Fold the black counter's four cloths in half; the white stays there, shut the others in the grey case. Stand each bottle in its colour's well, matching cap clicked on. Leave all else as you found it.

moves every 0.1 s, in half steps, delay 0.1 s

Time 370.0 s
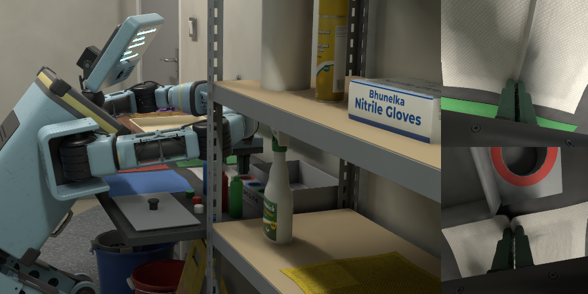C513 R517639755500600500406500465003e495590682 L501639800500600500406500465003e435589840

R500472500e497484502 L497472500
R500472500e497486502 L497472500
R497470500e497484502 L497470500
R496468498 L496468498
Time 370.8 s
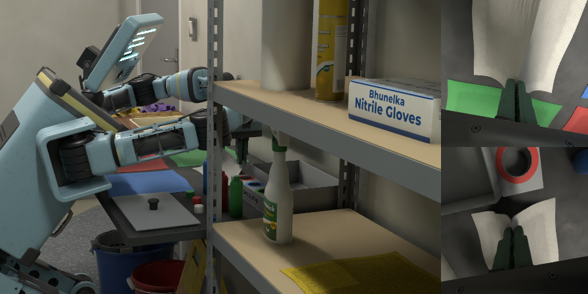C513 R515626755500600500406500465003e493584682 L499626800500600500406500465003e433582839

R485464494 L483464495
R484466492 L485466494
R484468492 L484468492
R484472492 L482472494
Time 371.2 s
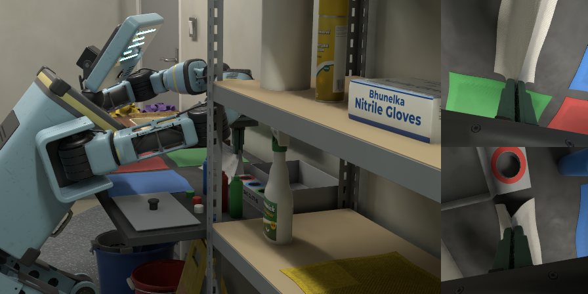C513 R512618753500600500406500465003e493580681 L496618798500600500406500465003e432579839

R485476494 L483476495
R485478494 L482476494
R484478492e494482489 L482478494
R481478492 L482480494e487484506
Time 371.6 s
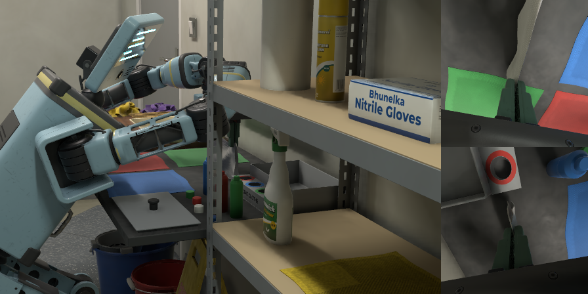C513 R509613752500600500406500465003e492577679 L492612797500600500406500465003e430576840

R481480492 L479480493
R481484492 L478480492
R484486492 L481486492
R489490496 L489492496
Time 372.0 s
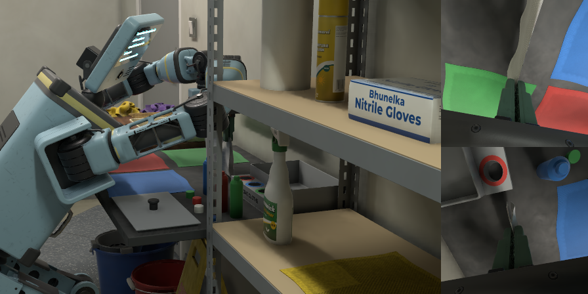C513 R505609750500600500406500465003e491575678 L488608795500600501406500465003e428573841

hold
hold
hold
hold
